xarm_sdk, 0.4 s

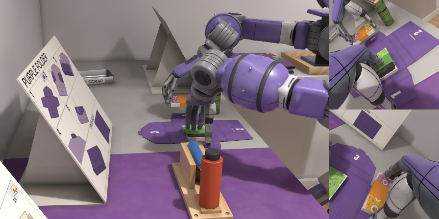R 568 -98 65, 3 0 -100, 100 -3 3, 85, tips 16 -3 124, 21 98 126, 4 97 125, -13 97 122. L 559 102 39, 0 5 -100, 1 100 5, 96, tips 15 12 123, 21 -106 124, 4 -106 125, -13 -107 122. Base. Camera 827 1100 481, -15 -93 -35, -99 15 3
right.set_servo_cartesian([568.3, -98.1, 64.9, 178.4, 0.2, 88.1])
right.set_gripper_position(754)
right.move_thumb(15.6, -2.7, 124.2)
right.move_index(20.9, 98.1, 126.5)
right.move_middle(3.6, 96.6, 125.4)
right.move_ring(-12.5, 96.7, 121.7)
left.set_servo_cartesian([558.6, 101.6, 39.1, 177.3, -0.2, 179.5])
left.set_gripper_position(850)
left.move_thumb(15.1, 12.0, 123.1)
left.move_index(21.1, -105.7, 124.2)
left.move_middle(4.0, -106.3, 125.3)
left.move_ring(-12.5, -106.8, 121.6)
base.move(0.0, 0.0, 0.0)

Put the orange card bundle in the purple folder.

right.set_servo_cartesian([556.7, -50.1, 37.3, 178.6, -0.3, 89.4])
right.set_gripper_position(623)
right.move_thumb(15.0, 13.6, 125.2)
right.move_index(21.0, 95.2, 127.0)
right.move_middle(3.8, 90.9, 125.5)
right.move_ring(-12.7, 93.5, 122.0)
left.set_servo_cartesian([558.3, 101.8, 39.5, 177.4, -0.2, 179.5])
base.move(0.2, 0.2, 0.0)
